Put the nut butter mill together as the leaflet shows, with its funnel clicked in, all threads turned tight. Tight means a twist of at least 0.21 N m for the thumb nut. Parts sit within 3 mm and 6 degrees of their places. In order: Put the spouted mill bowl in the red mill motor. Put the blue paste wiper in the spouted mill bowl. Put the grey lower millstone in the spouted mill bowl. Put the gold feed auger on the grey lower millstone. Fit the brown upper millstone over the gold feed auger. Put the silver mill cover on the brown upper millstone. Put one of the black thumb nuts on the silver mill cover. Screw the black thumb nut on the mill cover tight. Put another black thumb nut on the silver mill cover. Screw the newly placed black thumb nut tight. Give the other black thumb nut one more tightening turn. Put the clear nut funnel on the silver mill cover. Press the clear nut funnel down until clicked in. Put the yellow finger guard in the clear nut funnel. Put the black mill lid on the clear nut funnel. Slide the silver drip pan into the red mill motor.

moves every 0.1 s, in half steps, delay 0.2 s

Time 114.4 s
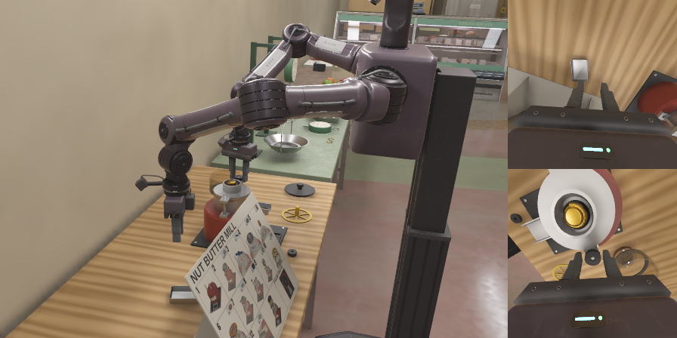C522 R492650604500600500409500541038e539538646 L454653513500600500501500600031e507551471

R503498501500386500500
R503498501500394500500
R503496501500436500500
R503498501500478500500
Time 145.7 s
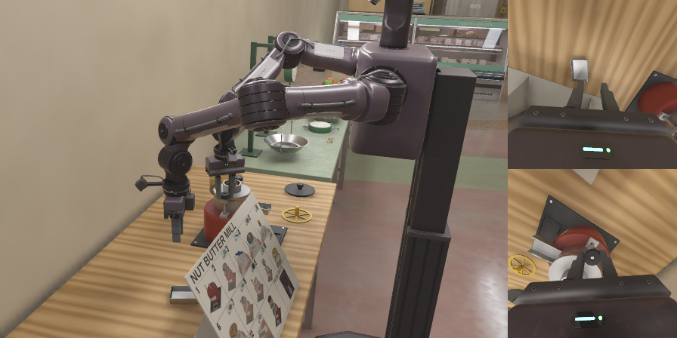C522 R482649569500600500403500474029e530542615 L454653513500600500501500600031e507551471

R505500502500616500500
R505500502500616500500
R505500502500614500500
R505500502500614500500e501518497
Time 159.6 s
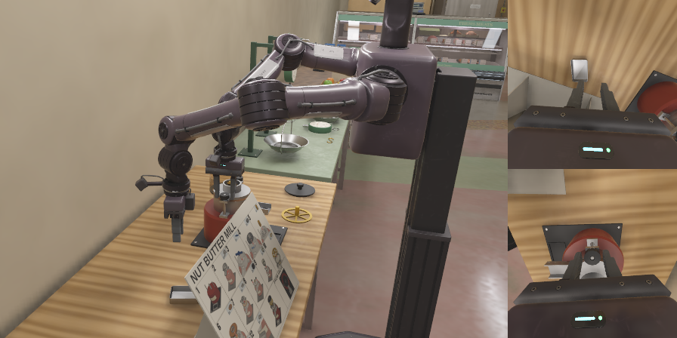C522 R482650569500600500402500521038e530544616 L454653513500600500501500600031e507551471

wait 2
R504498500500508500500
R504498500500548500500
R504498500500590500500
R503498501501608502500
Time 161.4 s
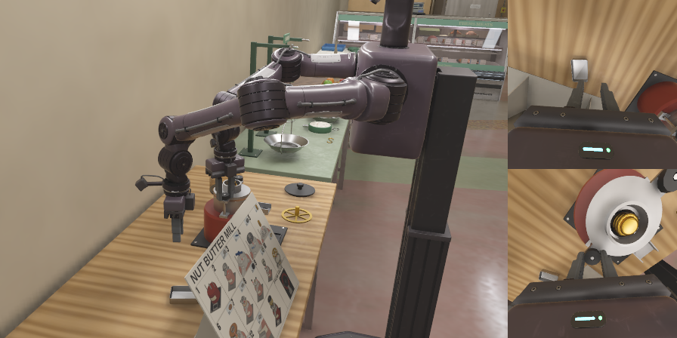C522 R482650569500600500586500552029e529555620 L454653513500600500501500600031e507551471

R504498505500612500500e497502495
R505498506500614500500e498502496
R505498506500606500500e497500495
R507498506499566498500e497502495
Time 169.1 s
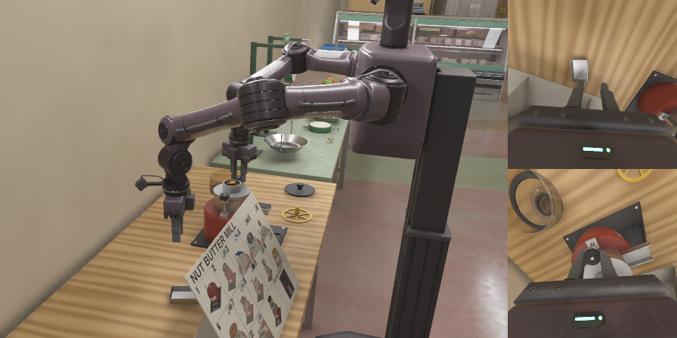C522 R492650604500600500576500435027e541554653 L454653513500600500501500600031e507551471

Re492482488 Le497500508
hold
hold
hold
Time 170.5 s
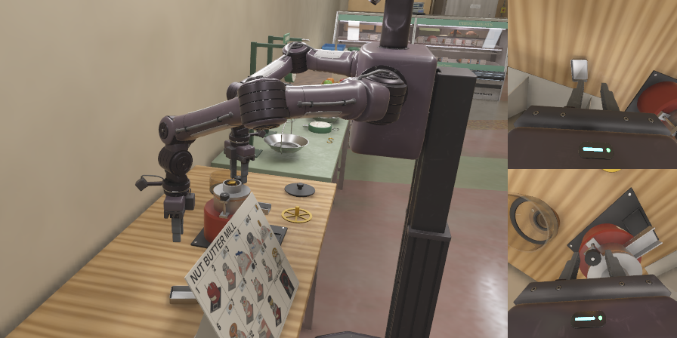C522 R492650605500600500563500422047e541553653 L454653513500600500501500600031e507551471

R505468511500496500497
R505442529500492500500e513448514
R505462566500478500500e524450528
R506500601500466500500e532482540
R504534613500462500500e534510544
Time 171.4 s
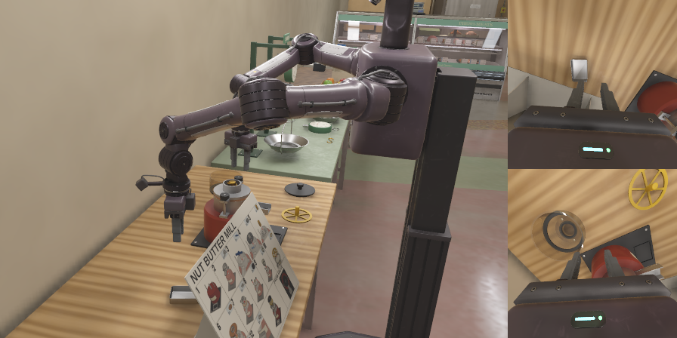C522 R493650630501600500583499444044e550548664 L454653513500600500501500600031e507551471

R504508503
hold
hold
hold
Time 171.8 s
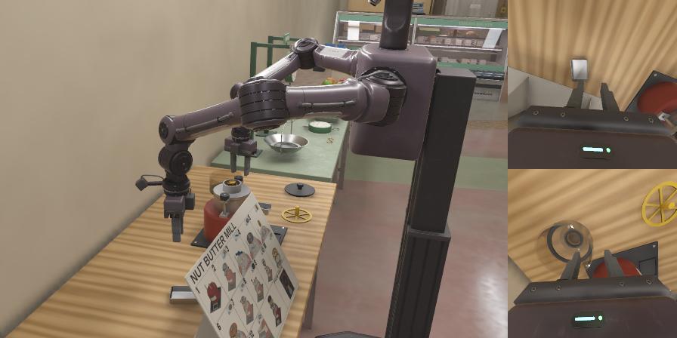C522 R493657636500600500587500450044e551551665 L454653513500600500501500600031e507551470

hold
hold
R502500499
hold
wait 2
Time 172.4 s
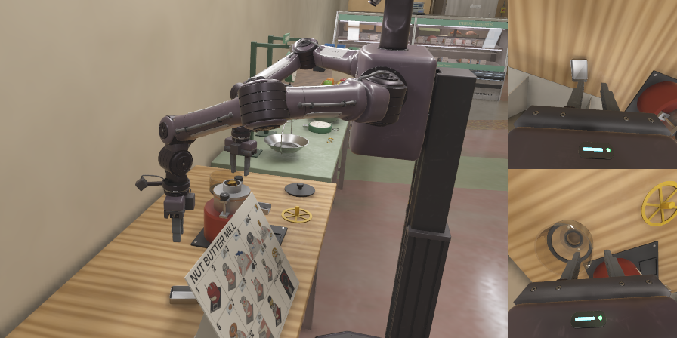C522 R493657636500600500587500450044e551551665 L454653513500600500501500600031e507551470

R502516499500500500485
R502534499
R503542501
R503540501
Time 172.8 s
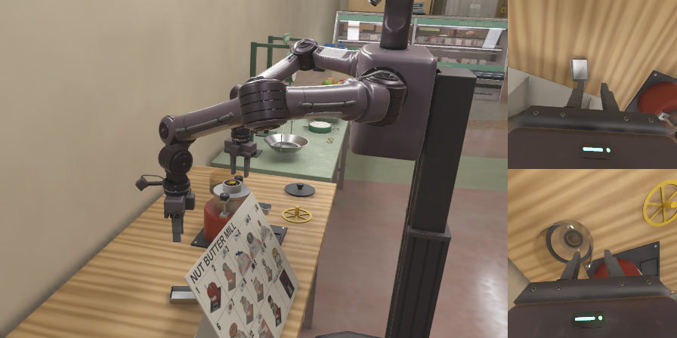C522 R492659636500600500587500450044e550552665 L454653513500600500501500600031e507551470

R503534501
R502526499
R502512499
hold
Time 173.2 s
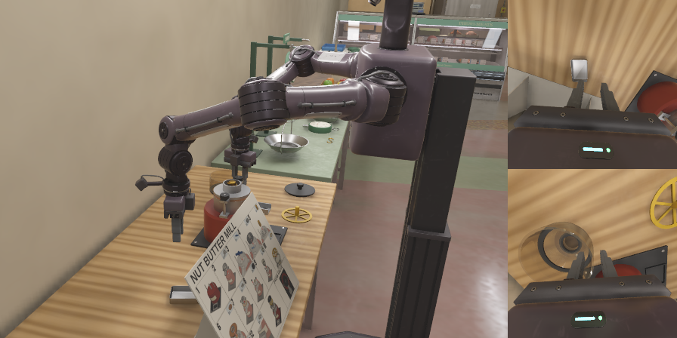C522 R492668636500600500587500450029e549557663 L454653513500600500501500600031e507551470

R503498501
hold
R503498501500500500472
hold
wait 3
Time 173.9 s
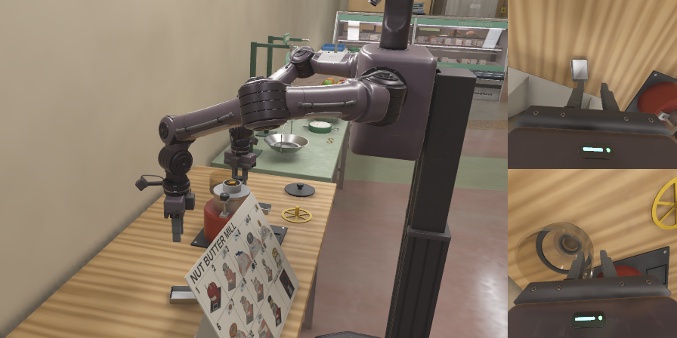C522 R492670636500600500587500450029e549558663 L454653513500600500501500600031e507551470

hold
hold
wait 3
R503466501e497478499
R504428498500498500500
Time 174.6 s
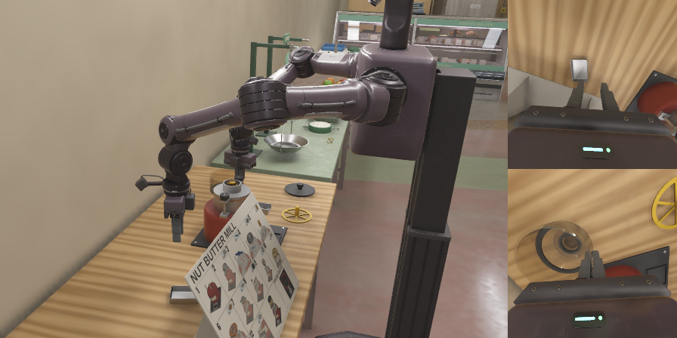C522 R492669636500600500587500450002e549558663 L454653513500600500501500600031e507551470

R506398489500494500500
R510384473500488500500
R510380456500478500500
R512388441500472500500e497440484
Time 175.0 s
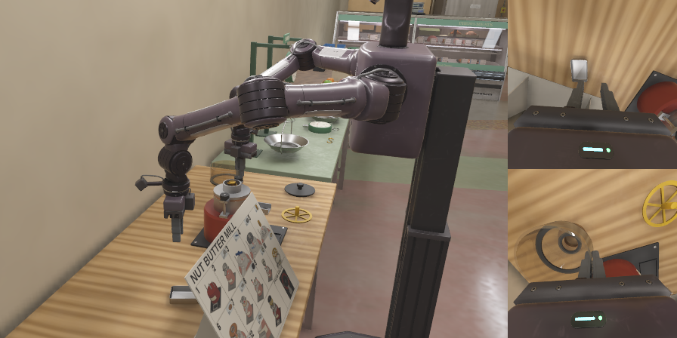C522 R493656635500600500588499452002e551550665 L454653513500600500501500600031e507551471

R514394431500468500500e493438475
R516398426500464500500e492428464
R518410416500460500500e488430455
R522426406500454500500e483438446
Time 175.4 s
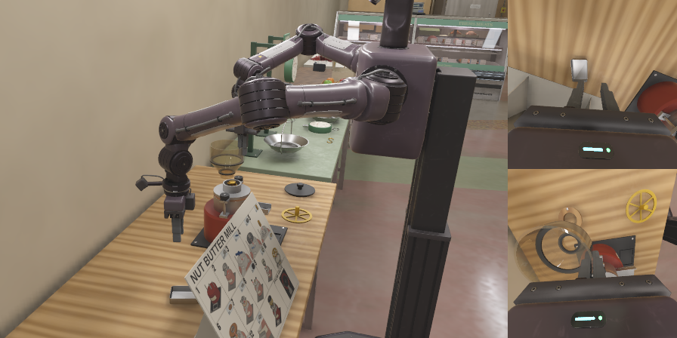C522 R495632623500600500595500470002e552537664 L454653513500600500501500600031e507551471

R525448393500448500500e478444435
R523470394500448500500e473464433
R516494422498462501500e475490452
R511510457498478501500
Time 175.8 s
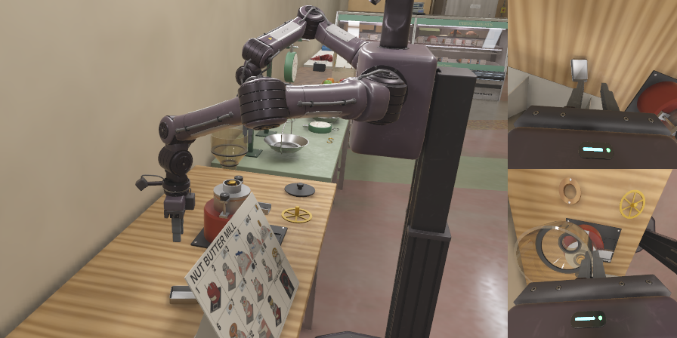C522 R499616602501600500600499505002e549522652 L454653513500600500501500600031e507551471

R507516486
R504516498
R504508503
R503500501
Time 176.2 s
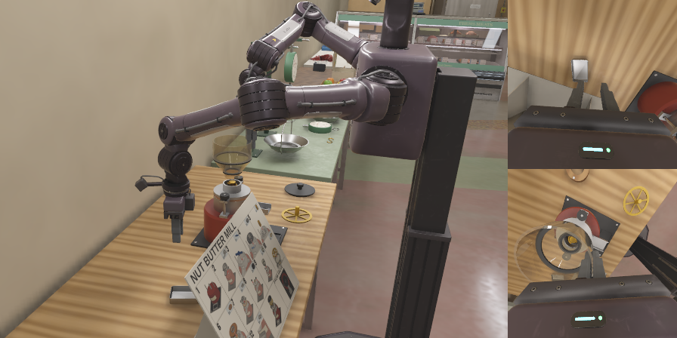C522 R501617590501600500597499525002e545521645 L454653512500600500501500600031e507551471

R503498501501500502500
R503498501
R503498501
R503502501499500503500
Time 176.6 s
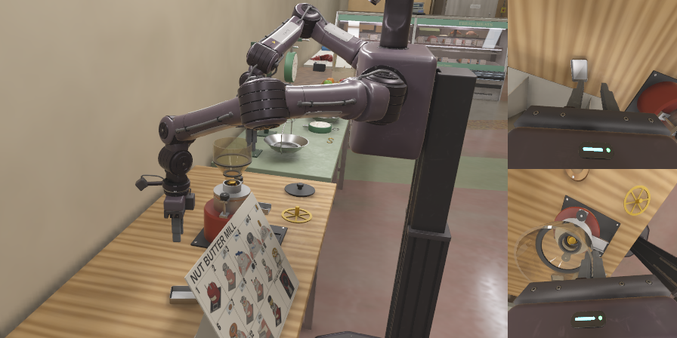C522 R502618590501600500597499525002e545522645 L454653513500600500501500600031e507551471

R504506498502500504500
hold
hold
hold
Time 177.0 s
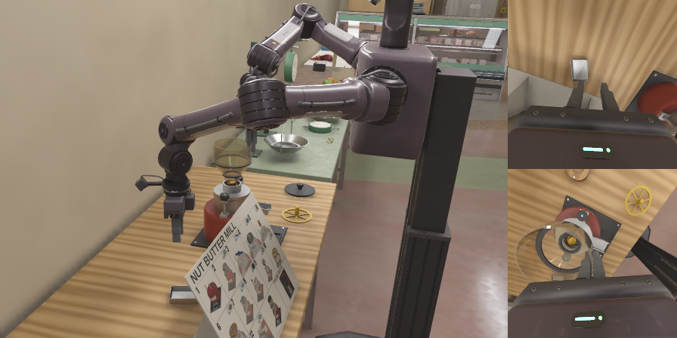C522 R502619590500600501597500525002e544522645 L454653513500600500501500600031e507551471

R503504501
R503512501
R504516503
R504514503
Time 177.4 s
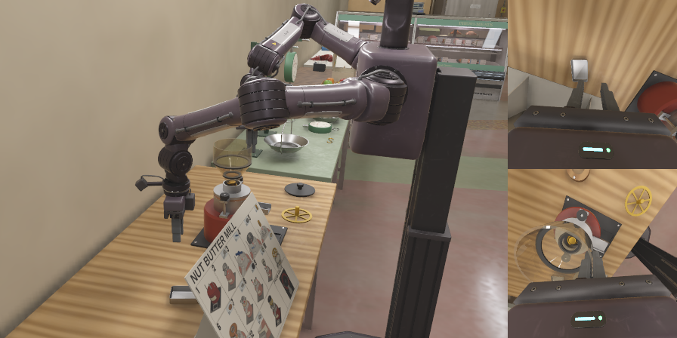C522 R502620590500600501597500525002e544522644 L454653513500600500501500600031e507551471

R503506501498500501500
hold
hold
hold
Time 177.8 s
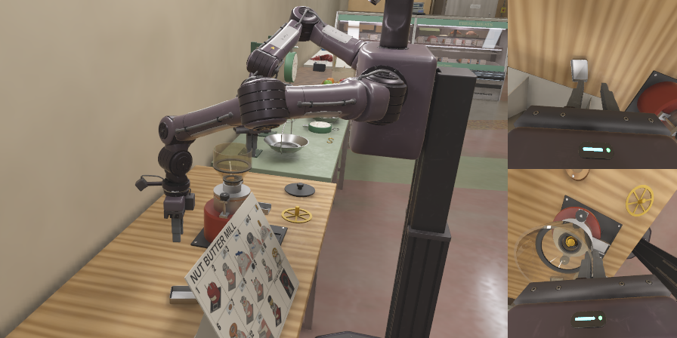C522 R502623590500600501597500525002e543524645 L454653513500600500501500600031e507551471

R503504501
R503510501
R503512501
R503510501
hold
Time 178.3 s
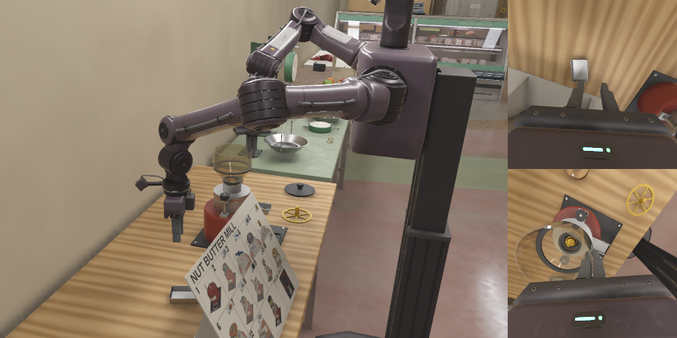C522 R502624590500600501597500525002e543525645 L454653513500600500501500600031e507551471

hold
hold
R503502501500500500526
hold
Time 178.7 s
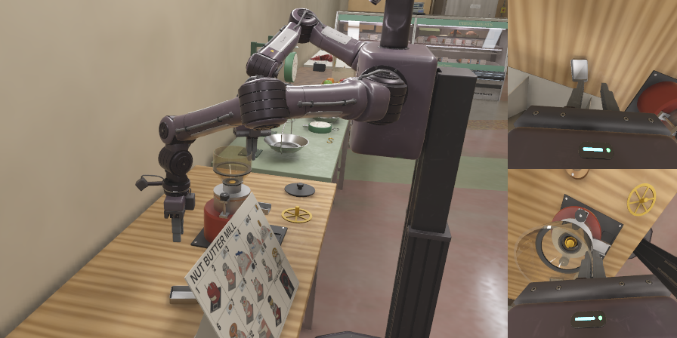C522 R502625590500600501597500525002e542526644 L454653513500600500501500600031e507551471

hold
hold
hold
hold
hold
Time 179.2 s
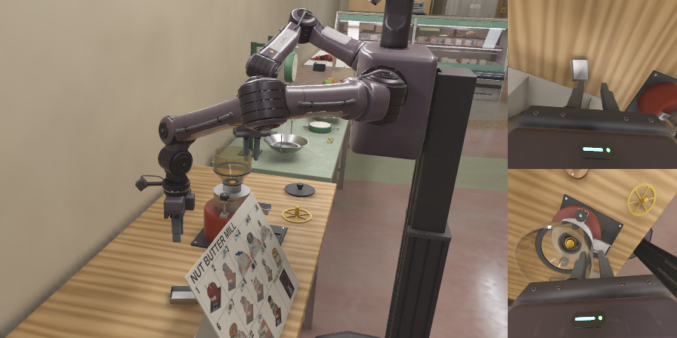C522 R502626590500600501597500525027e542526644 L454653513500600500501500600031e507551471

hold
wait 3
R504480503500500500540
R503460501500500500540
R497454499500500500540
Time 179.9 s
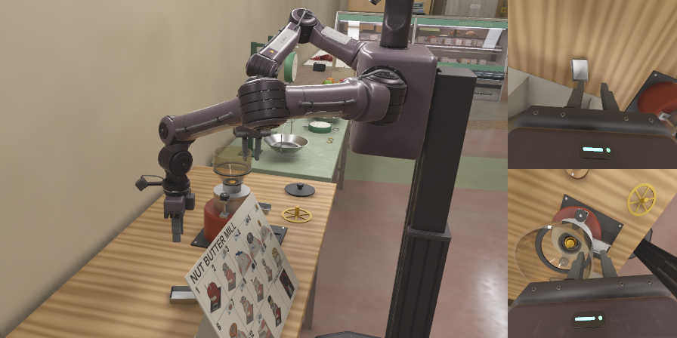C522 R502626590500600501597500525028e542526644 L454653513500600500501500600031e507551471

R491460500500500500540
R476474496498500501540e498486481
R466488494498500501540
R461496492500500500540
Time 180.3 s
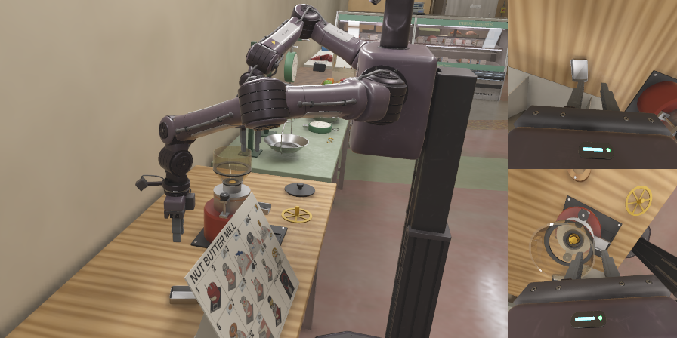C522 R500617589500600501597500525041e544522644 L454653513500600500501500600031e507551471

R461500492500500500540
R463502493500500500540
R471506496498500501540
R486508498498500501531
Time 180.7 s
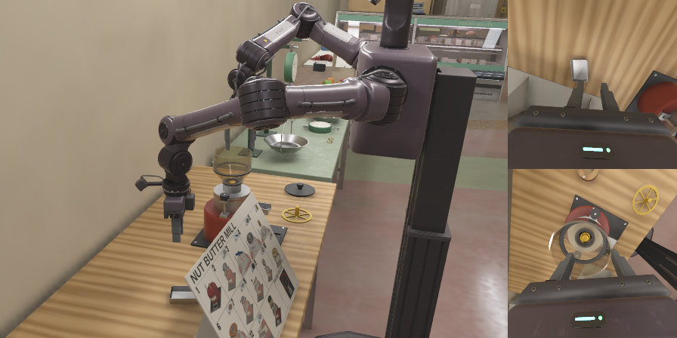C522 R493616588500600500597500525068e542521638 L454653513500600500501500600031e507551471

R498510501
R503510501
R503508501
hold
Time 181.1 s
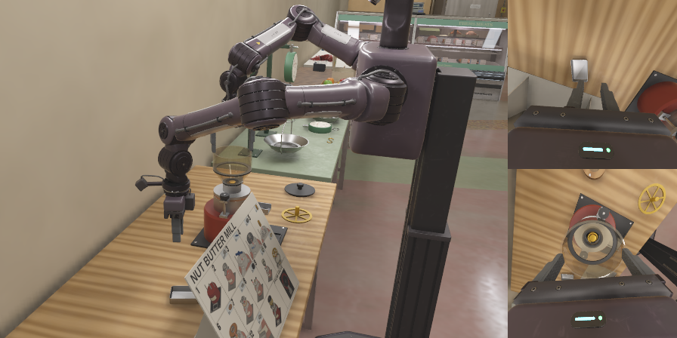C522 R487618587500600500597500525108e540523635 L454653513500600500501500600031e507551471

hold
hold
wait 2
R505512502
R505518502
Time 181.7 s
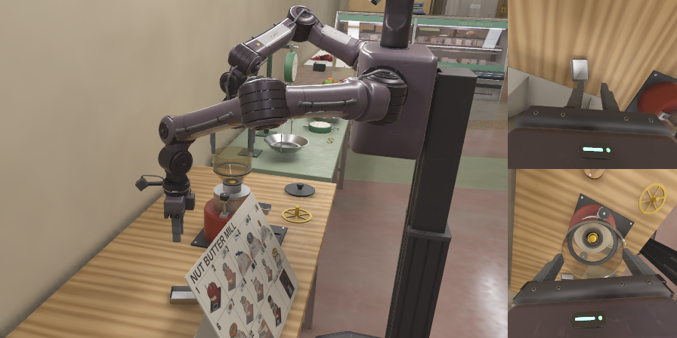C522 R487618586500600500597500525110e539524635 L454653513500600500501500600031e507551471

R504524503
R504530503
R504536503
R504540503
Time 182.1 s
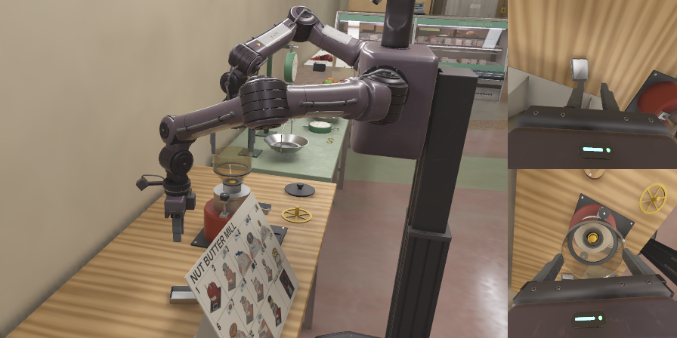C522 R487618586499600500597501525110e539524635 L455653513500600500501500600031e507551471

R504534500
R505524502
R505514502
R505504502
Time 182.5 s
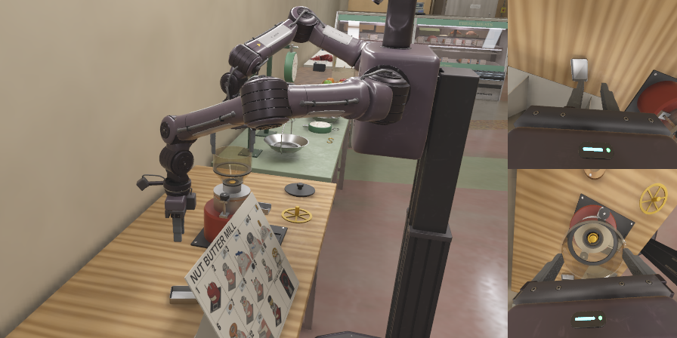C522 R487619587499600500597501525110e539524635 L455653513500600500501500600031e507551471

R504502500
hold
hold
hold
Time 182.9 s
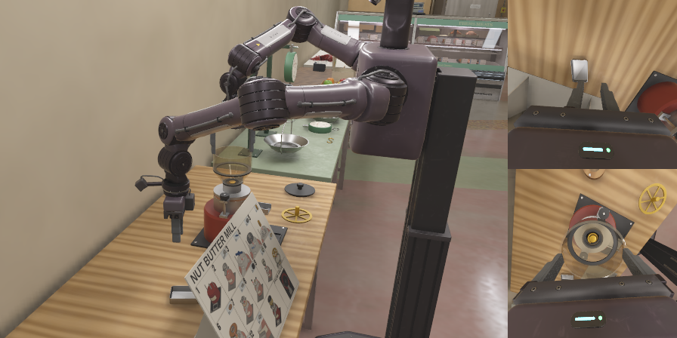C522 R487619587500600500597500525110e539524635 L454653513500600500501500600031e507551471

R514482507500502500460
R528464518500504500460
R560472538498512501460e534478555
R592494560500518500460
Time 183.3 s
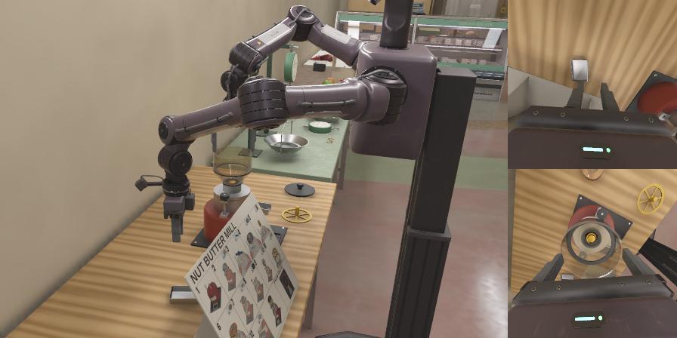C522 R488616587500600500597500524110e540523636 L454653513500600500501500600031e507551471

R606508570500520500460
R605520568500520500460
R595542561500520500500
R585566553499518498500
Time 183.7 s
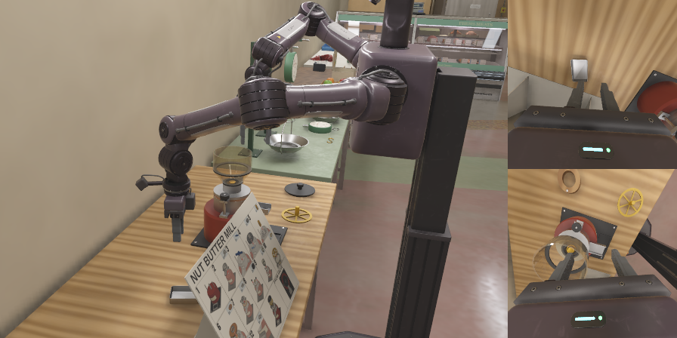C522 R508615600499600500599501510070e550521653 L455653513500600500501500600031e507551471

R572586546501514497500e523544544
R563598539502512499500e513546532
R556602535500510500500
R554604534500510500500e514578535
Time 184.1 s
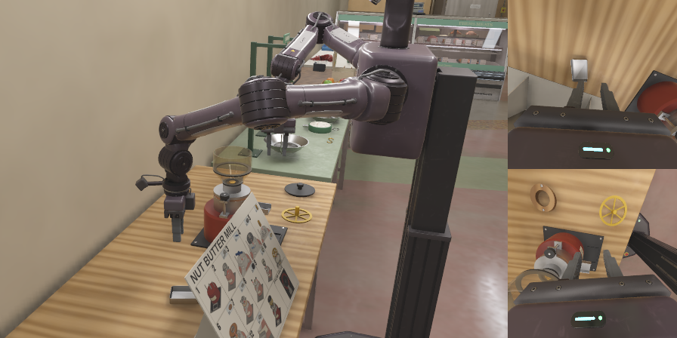C522 R525631611500600500600500498040e560528667 L454653513500600500501500600031e507551471

R554604534500510500500e525598539
R554606534500510500500e531594534
R554604534500510500500e541588531
R550600532501510502500e549586525
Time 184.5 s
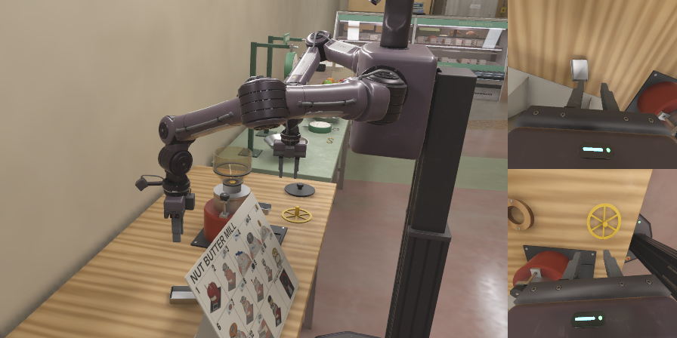C522 R536655619500600500599500490040e564545675 L454653513500600500501500600031e507551471

R540584523501508502500e537566513
R525564515e515536504
R510534506500502500500
R503510501
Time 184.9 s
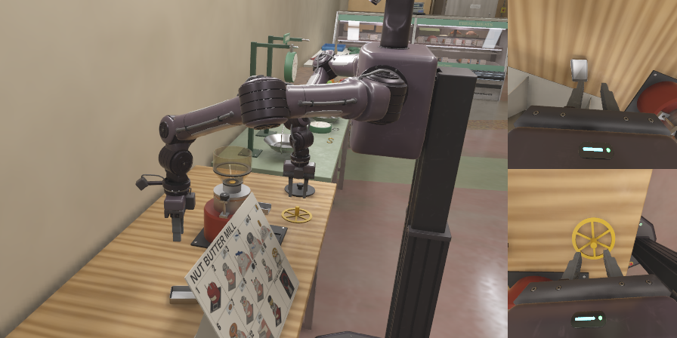C522 R546675625500600500599500483040e573563680 L454653513500600500501500600031e507551471

hold
hold
R502524499
R502552499
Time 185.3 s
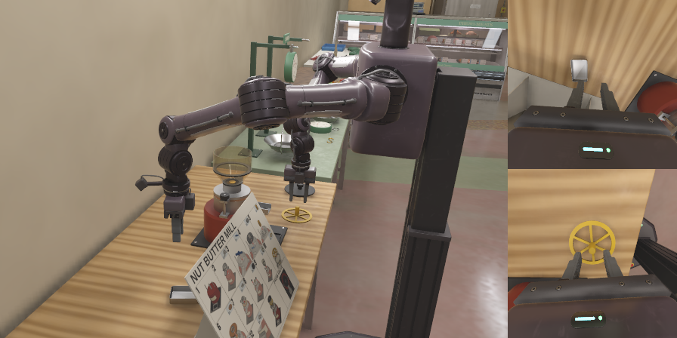C522 R546678625500600500599500483040e573565680 L454653513500600500501500600031e507551471

R502556499e498542490
R500542500
R502522499
R502506499
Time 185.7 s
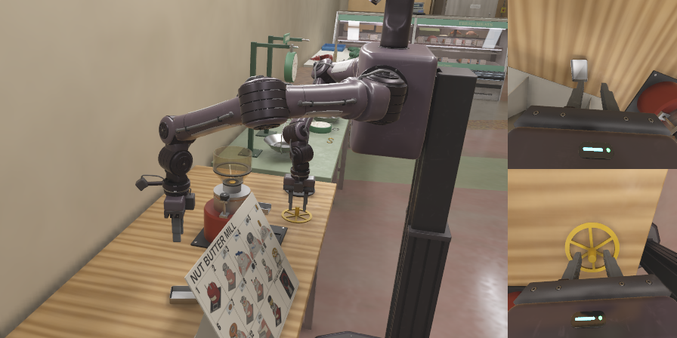C522 R546688625500600500599500483040e572571678 L454653513500600500501500600031e507551471

hold
hold
R502498499500500500460
hold
hold
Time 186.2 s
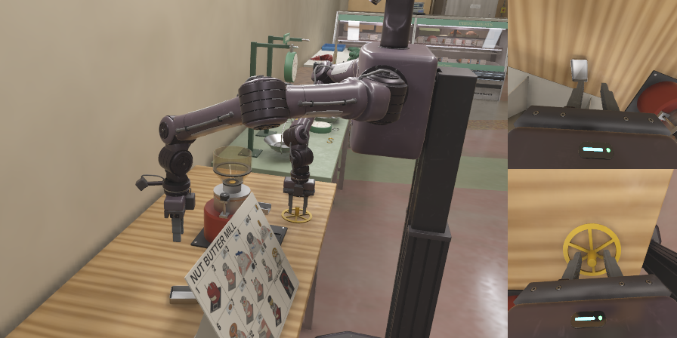C522 R547690625500600500599500483040e572573678 L454653513500600500501500600031e507551471

hold
hold
hold
hold
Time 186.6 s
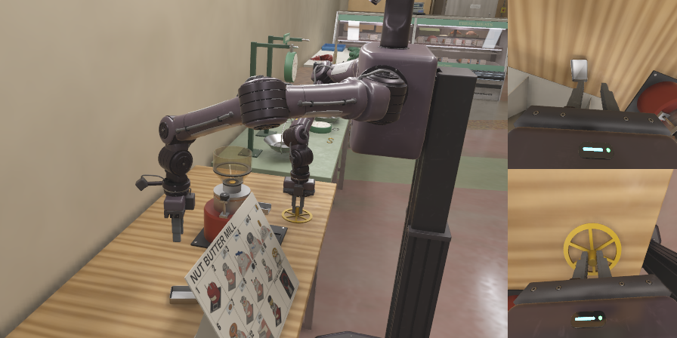C522 R546690625500600500599500483015e572573678 L454653513500600500501500600031e507551471

hold
R497466499
R493430494500496500500
R482404486500490500500
R470392479500484500500
R460390472500482500500e469446495
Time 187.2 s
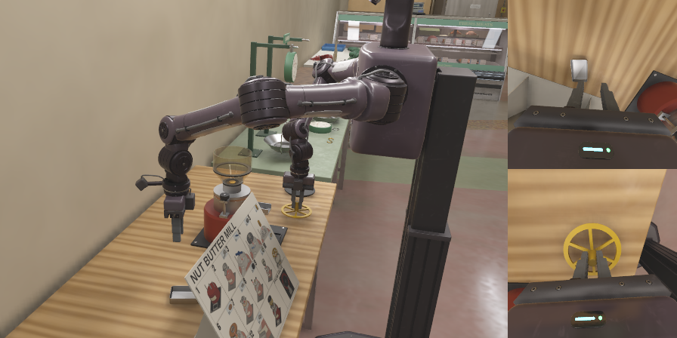C522 R545682625500600500599500484014e573569679 L454653513500600500501500600031e507551471

R455390470500480500500
R454390468502478499500
R456390468500478500500e459436475
R457390469500478500500e461404470
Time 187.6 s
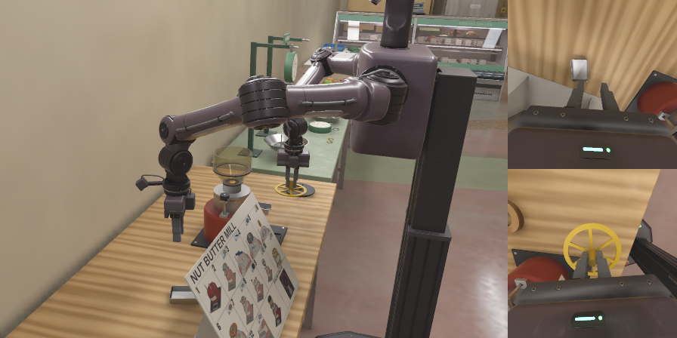C522 R538662620499600500600501495014e569558679 L454653513500600500501500600031e507551471

R457390469499480498500e464388457
R454392468499478498500e475386452
R451396466500476500500e482408451
R439406460500472500500e476428445
